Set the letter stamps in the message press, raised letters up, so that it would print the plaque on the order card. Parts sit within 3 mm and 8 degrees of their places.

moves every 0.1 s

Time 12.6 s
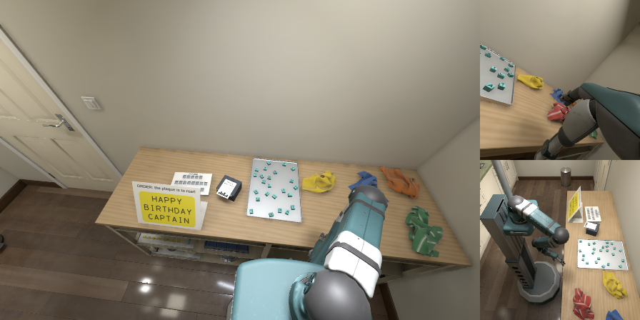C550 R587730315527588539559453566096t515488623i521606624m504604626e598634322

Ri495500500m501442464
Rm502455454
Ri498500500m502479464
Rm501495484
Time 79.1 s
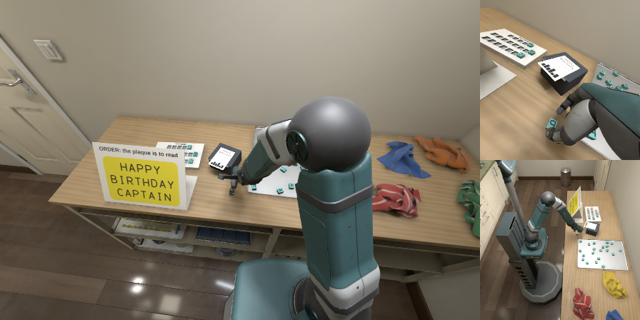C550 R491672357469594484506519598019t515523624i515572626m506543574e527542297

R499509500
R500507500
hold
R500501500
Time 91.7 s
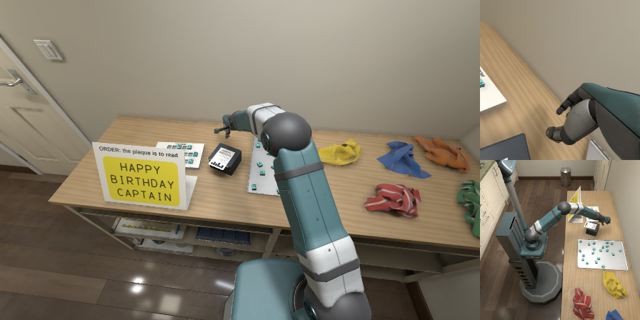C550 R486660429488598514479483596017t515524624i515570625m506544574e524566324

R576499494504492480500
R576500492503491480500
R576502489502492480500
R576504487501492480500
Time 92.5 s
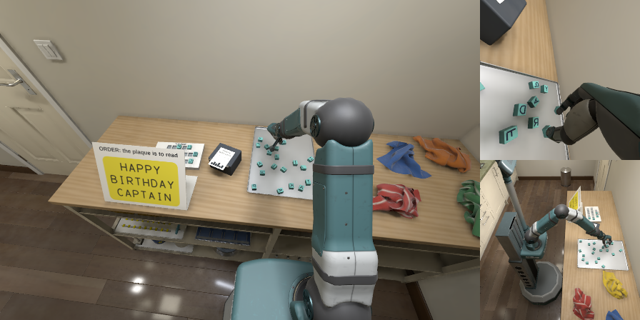C550 R548663418538590523450498587017t515524624i515570625m506544574e546555318

R575514473497493481500
R573516471497493481500
R564515473497495484500
R552514477497496488500
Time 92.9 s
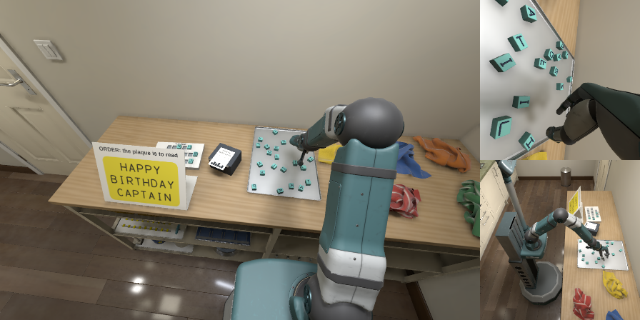C550 R577669407557578525444515582017t515524624i515570625m506544574e556554316

R532513486497498492500
R516512493
R506510498
R503507499
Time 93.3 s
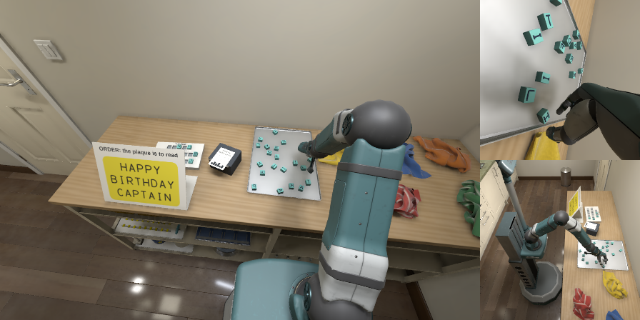C550 R586674403562575524444521580017t515524624i515570625m506544574e560556317

hold
R500501500
hold
hold
R500503501
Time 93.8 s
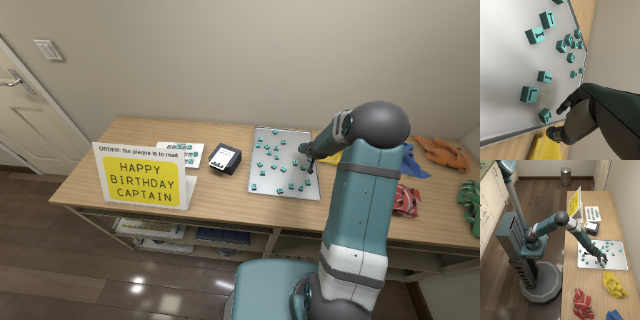C550 R586675403562575524444521580017t515524624i515570625m506544574e560557318

R500507502
R500510502
R500511501t500505500i500495500
R500510499
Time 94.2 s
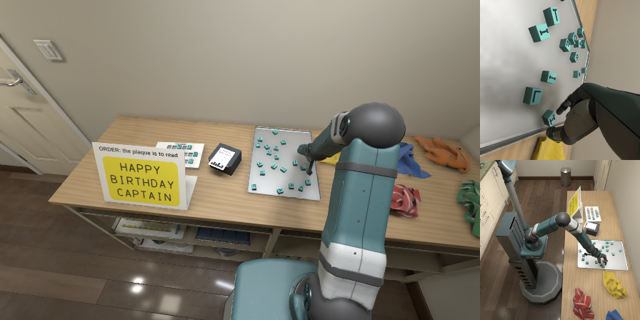C550 R586678404562575524444521580016t515525624i515569625m506544574e560559320

R500507499t500505500i500495500
R500503500t500505500i500495500
Rt500504500i500495500
Rt500501499i500498499
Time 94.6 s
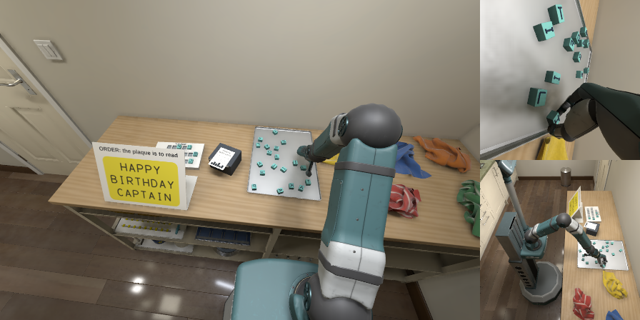C550 R586680404562575524444521580008t515530625i515564626m506544574e561560321

Rt501505498i501495498m500500499
R500495500t501509497i502491497m500500497
R500490500t501510497
R500482499m500500497
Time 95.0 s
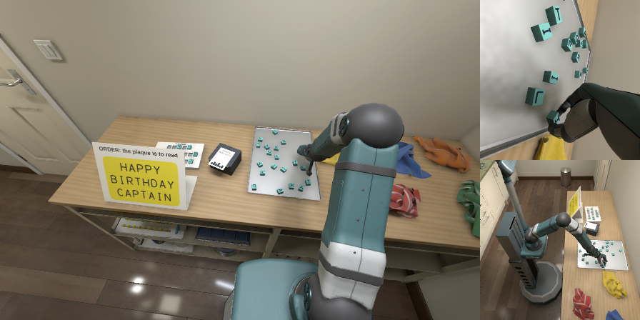C550 R586678404562575524444521580007t515531624i516562625m507544571e560559320

R499477499499502502500m500500497
R496481498496508509500i501491497m500500497
R492490497493516516500m500500497
R487496495489526524500
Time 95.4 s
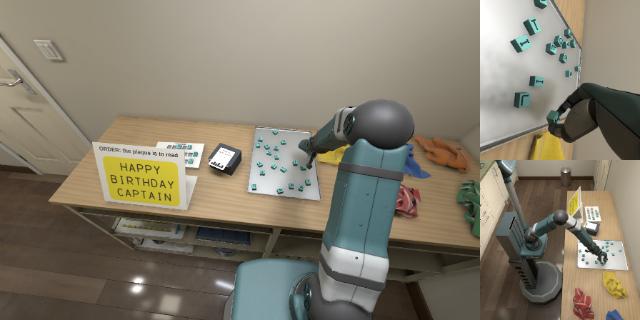C550 R584671403555583513451519585006t515532623i516562625m507544568e559555316

R483498493485534528500t501508498m500500497
R482500491483540528500
R481501490481544525500
R481502490480546522500m500500497
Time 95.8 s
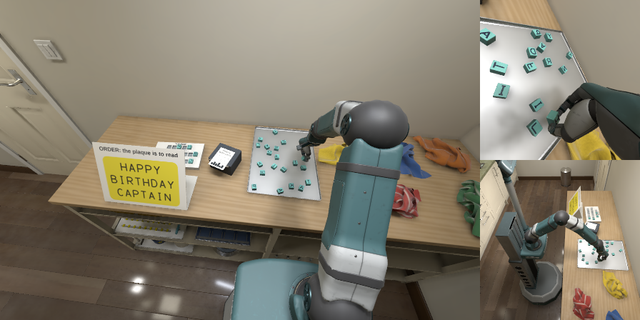C550 R575672397515595472493529596006t515531624i516562625m507544565e559557318

R481502489480546518500
R481503488479547513500
R481503486478548509500
R481504485476548505500
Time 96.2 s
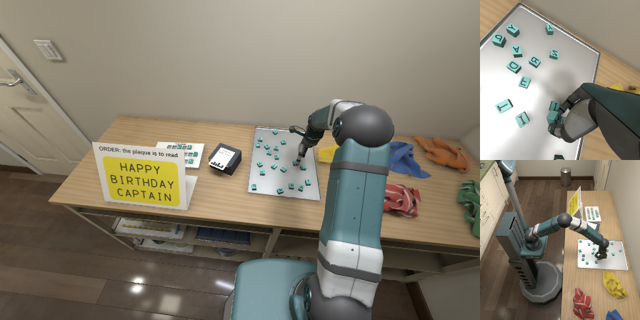C550 R566672391469582451543558570006t515531624i516562625m507544563e559563323

R481504485476547501500
R479503485475545496500
R478503484475544492500
R477502483474542488500
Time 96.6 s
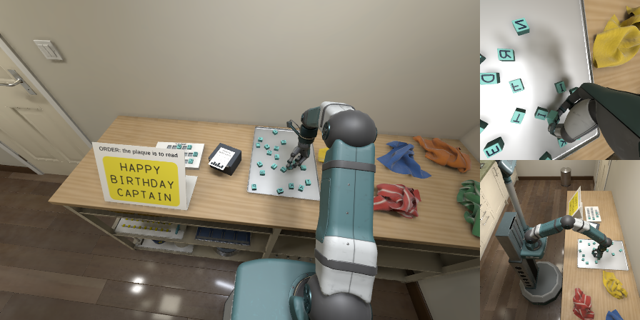C550 R556673385440567457572569507006t515531624i516562625m507544563e557570328

R476502483474539484500
R475501485474535480500
R477501486475531477500
R482502489481523480500
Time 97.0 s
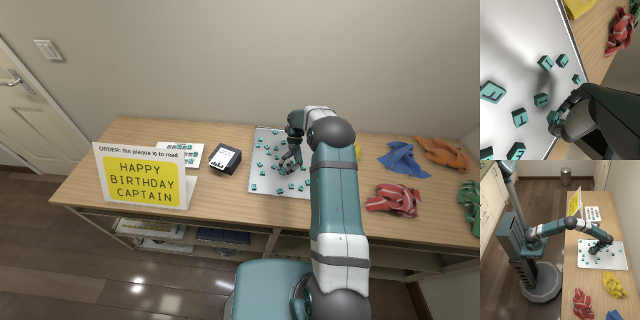C550 R546674379438570465575539447006t515531624i516562625m507544563e551578333

R487505492487515485500
R493510495493507492500
R498515498497503497500
R500514500
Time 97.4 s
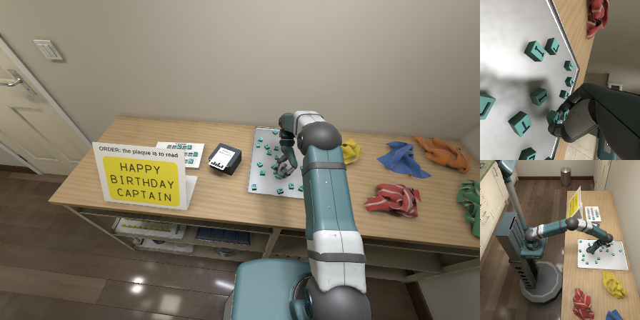C550 R543677377444575464571521433006t515531624i516562625m507544563e548584336

R500509500t501506499i500494499m500501500
R500504500t500502500i500498500
Rt500499500i500501500m500499500
Rt500497500i501503500m500499500
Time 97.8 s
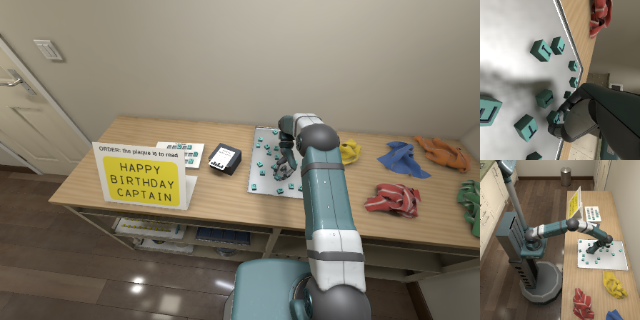C550 R543680377444575464571521433008t515530624i515563625m507544563e548585337

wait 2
Rt500499500m500500501
hold
Ri499500500
hold
Rm500500501
Rt500499500i500501500m500500505
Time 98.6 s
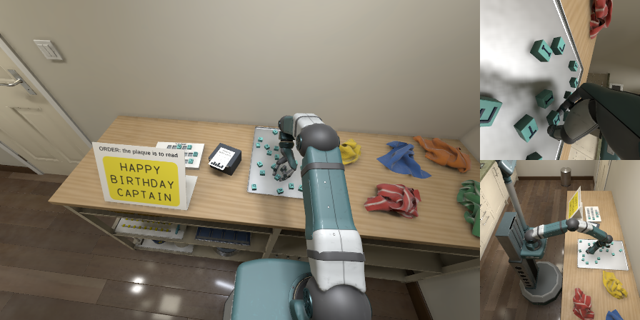C550 R543680377444575464571521433011t515528624i515565625m507544564e548585337

Rt500498500i500502500m500500506
R500499500t500495500i500505500m500500504
R500495500i500505500m500500502
R500490500t500496500m500500502
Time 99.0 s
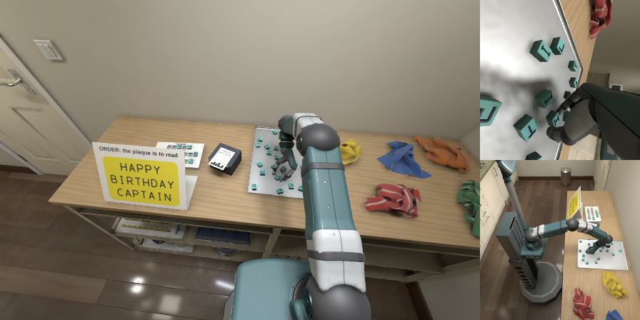C550 R543679377444575464571521433017t515524624i515570625m507543569e548585336

R500484501500499501500m499500505
R501481503501498502500
R502486512506492508500
R503493522512485514500
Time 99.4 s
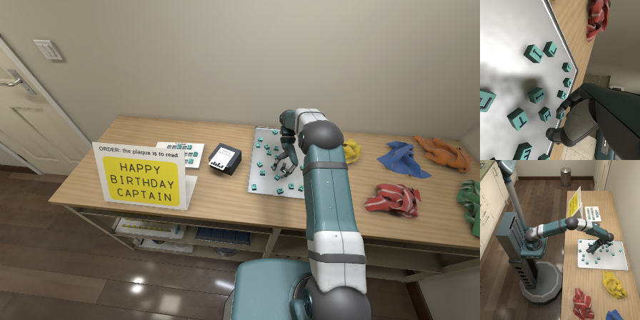C550 R543673379442573464573527437020t515522624i516572625m506543574e548581335

R503499533518476519500
R504500541522468522500
R505499546524463521500
R505499547525460518500
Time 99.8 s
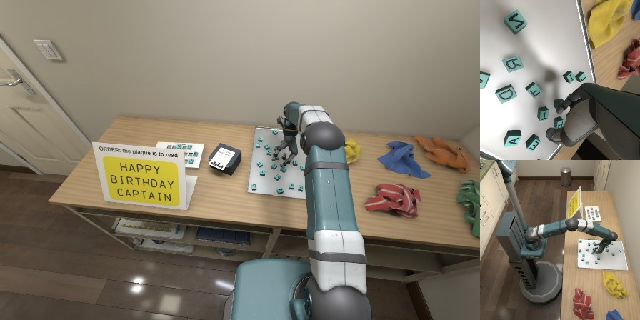C550 R544672394439566458578561483020t515522624i516572625m506543574e550584336

R503499547525457514500
R502498547525456511500
R501497547524455507500
R501497546524454503500
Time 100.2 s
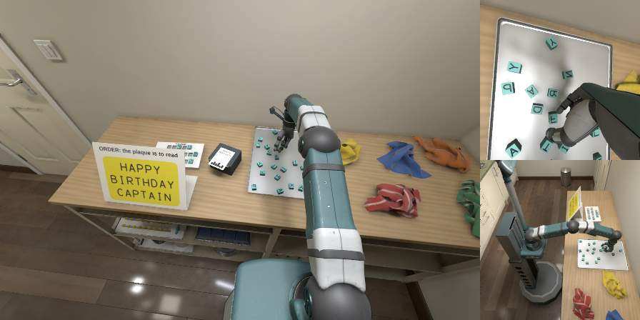C550 R546671413458574447555567549020t515522624i516572625m506543574e550590338

R499497545525453500500
R499497544524453496500
R498497543524453492500
R498498542524454489500
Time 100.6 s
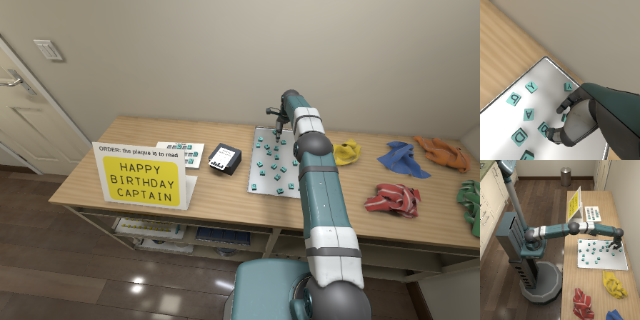C550 R547671432495591458508542590020t515522624i516572625m506543574e549596340

R498498541524455485500
R499499539523458482500
R499500533520465483500
R499502524515475486500
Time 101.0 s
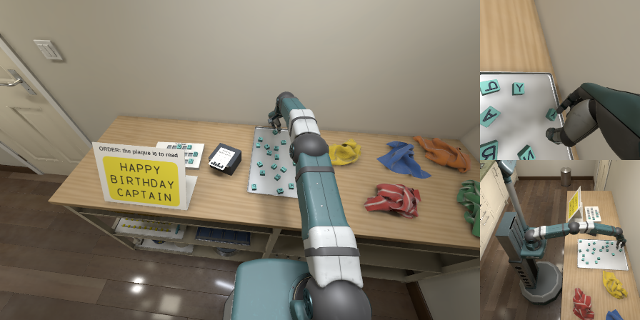C550 R548670449531595495459518590020t515522624i516572625m506543574e546597340

R500506514509485491500
R500510506
R500509502502498499500
R499506500
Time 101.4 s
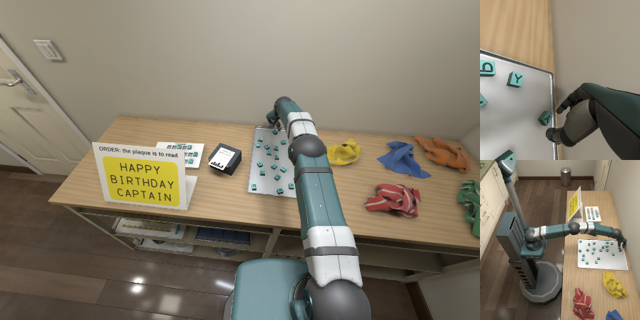C550 R548673453539592508449514585020t515522624i516572625m506543574e546598340

R499503500
hold
hold
hold
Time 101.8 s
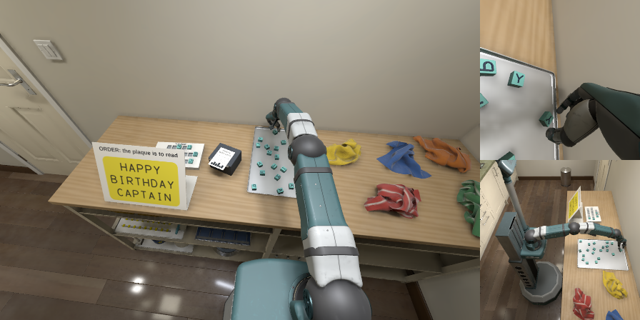C550 R548674453539592508449514585020t515522624i516572625m506543574e546599340

R501503500
R501507501
R500510501
R500511500t500504500i499495500
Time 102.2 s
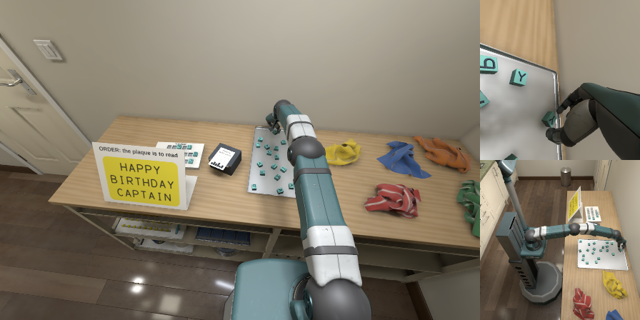C550 R548677453539592508449514585020t515522624i516572625m506543574e546601341

R500509500i500491500
R500507500i500496500
R499503501t500504500i500495500
R499501501i500497500
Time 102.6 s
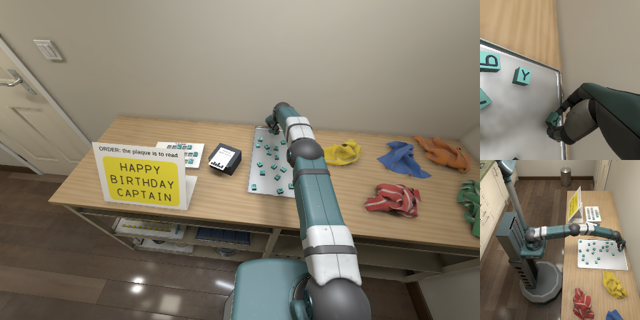C550 R548680453539592508449514585012t515527624i515565626m506543574e546603341

Rt500503500
R500499501t501500500
R500494501t501504499i501494498m500500499
R500488500t501508498i501491497m500500497
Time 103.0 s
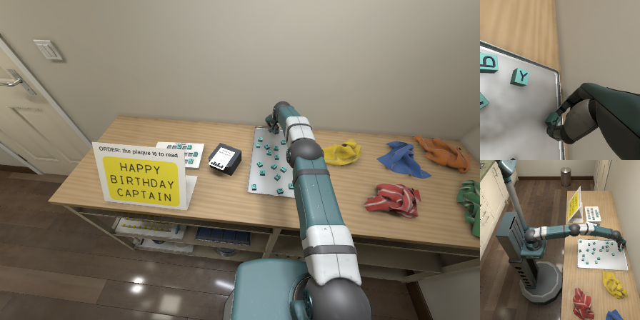C550 R548678454539592508449514585011t516527624i516563625m506543573e546603341

R500480497t500510498i501490497
R500473493t500510498m500500497
R500472479m500500497
R500473465m500500497
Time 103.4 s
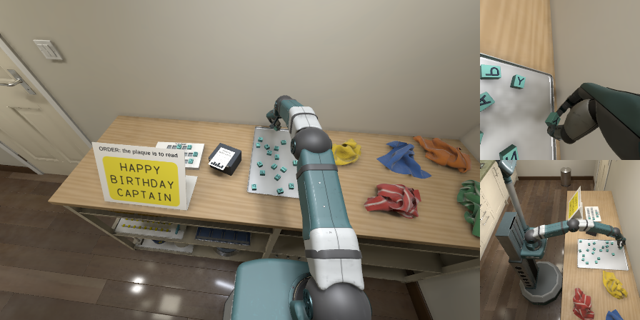C550 R548668448539592509448514585010t515528624i515563625m506544569e546590338

R497472449m500500497
R493470436
R488469428499498500500m500500497
R483472427499497500500
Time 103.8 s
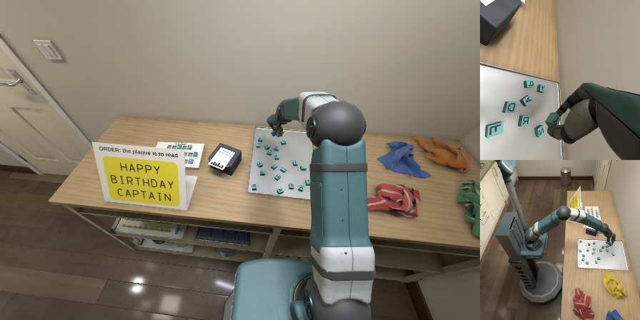C550 R544656422538592510447513584010t515528624i515563625m506544566e545560322

R478479430498496500500m500500497
R473485434498495500500
R466491439498493500500
R460498444498491500500m500501498
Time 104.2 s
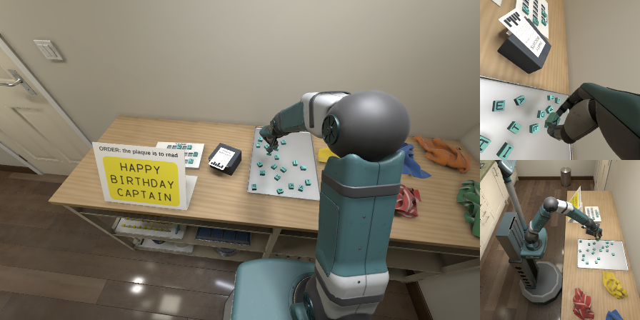C550 R533650395537592513440513579010t515528624i515563625m506544564e541542302

R455505448498489500500
R449511452499488500500
R442517457499486501500
R436523461499485500500
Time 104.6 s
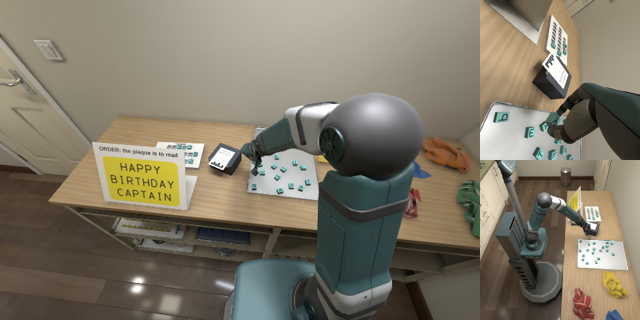C550 R512655376534592519426514566010t515528624i515563625m506545562e536538292

R430530465499483500500
R425536469499482500500
R427538475499483501500
R436536481500486501500
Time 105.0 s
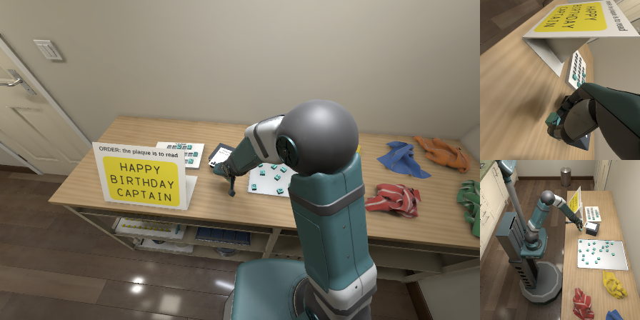C550 R485669365530592526413515547010t515528624i515563625m506545562e524543296

R453530487500491501500
R473526493500495501500
R487520497
R495514498
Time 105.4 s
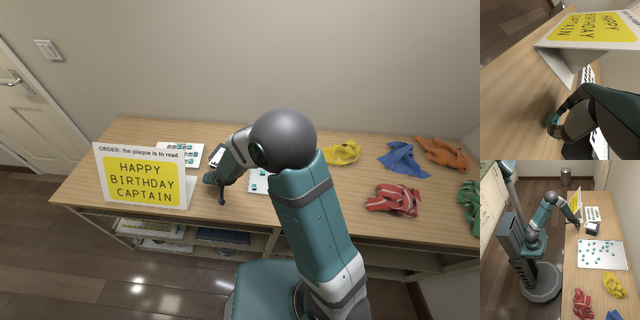C550 R475679363527592528410514541010t515528624i515563625m506545562e515549302

R497508498t501505499i501495499
Rt500501500i500499500
R499501500t500498500i500502500
Rt500496500i500504500
